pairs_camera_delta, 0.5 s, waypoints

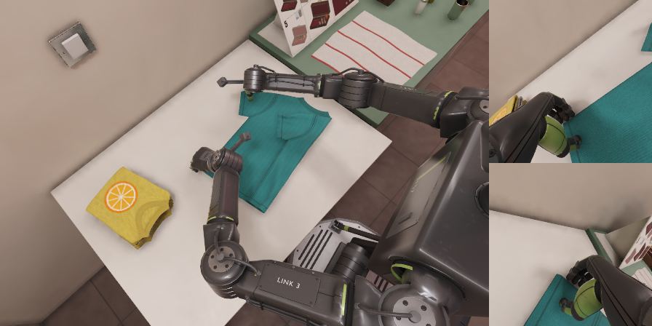R 22 -260 1138, 3 42 91, 0 -91 42, 35, tips 15 22 124, 21 72 125, 4 72 125, -13 73 122, -28 74 109. L -109 13 1020, 5 42 91, 79 54 -29, 36, tips 14 -21 124, 21 -72 125, 4 -72 125, -12 -73 122, -28 -75 109. Base. Camera 942, -4 -42 -91

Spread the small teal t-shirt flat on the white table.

R: position x=+0 y=+3 z=+1 rotation rx=+0.0 ry=+0.1 rz=+0.0 grip=-7 thumb thumb_x=+0 thumb_y=+5 thumb_z=+0 index index_x=+0 index_y=-2 index_z=+0 middle middle_x=+0 middle_y=-3 middle_z=+0 ring ring_x=+0 ring_y=-5 ring_z=+0 little little_x=+0 little_y=-4 little_z=+0 | L: position x=+2 y=+3 z=+2 rotation rx=-0.1 ry=+0.0 rz=+0.0 grip=-18 thumb thumb_x=+2 thumb_y=-15 thumb_z=-3 index index_x=+0 index_y=+7 index_z=-1 middle middle_x=+0 middle_y=+4 middle_z=-1 ring ring_x=+0 ring_y=+5 ring_z=+0 little little_x=+0 little_y=+6 little_z=+0 | base forward=+0 left=+0 turn_left=+0.0
